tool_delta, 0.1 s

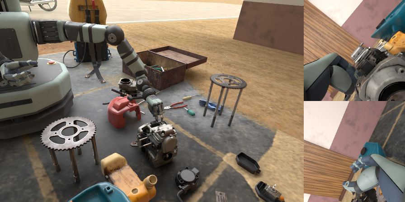R -346 224 529, 96 -29 0, 11 37 -92, 34, tips 13 16 105, 19 63 105, 6 62 105, -9 34 55. L 57 494 679, 28 81 -51, -38 58 72, 0, tips 17 -37 68, 15 -38 104, 5 -37 62, -8 -34 56. Camera 646, 3 51 86, 100 -6 0

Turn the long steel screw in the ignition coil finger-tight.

R500501500500500500499t500499500i500500500m500500500r500500499 L505502503499500500500t500499500i499496501m500500500r500500500
